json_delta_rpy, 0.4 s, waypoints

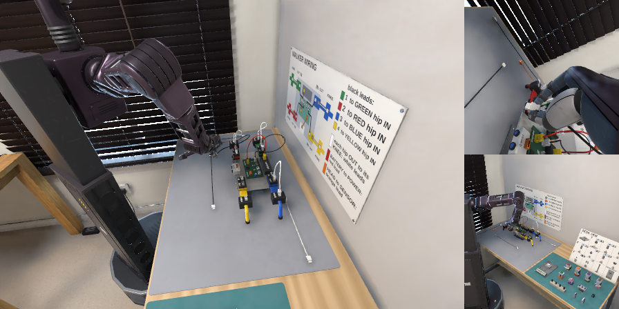R 231 -372 162, 36 -11 -93, 76 61 22, 2, tips 14 29 104, 16 49 105, 6 38 52, -8 36 47, -18 34 43. Base. Camera -259 -829 646, 64 49 -60, 56 -82 -8

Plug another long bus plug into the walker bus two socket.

{"arm": {"position": {"x": 42.0, "y": -70.3, "z": 25.2}, "rotation": {"roll": -6.6, "pitch": -0.9, "yaw": -11.7}, "grip": 0.00, "thumb": {"thumb_x": 4.0, "thumb_y": 20.0, "thumb_z": -8.0}, "index": {"index_x": 1.5, "index_y": -19.1, "index_z": -8.9}, "middle": {"middle_x": 0.0, "middle_y": -0.5, "middle_z": 0.7}, "ring": {"ring_x": 0.0, "ring_y": 1.0, "ring_z": 0.0}, "little": {"little_x": 0.3, "little_y": 0.0, "little_z": 0.1}}, "base": {"forward": 0.2, "left": 0.1, "turn_left": 0.0}}
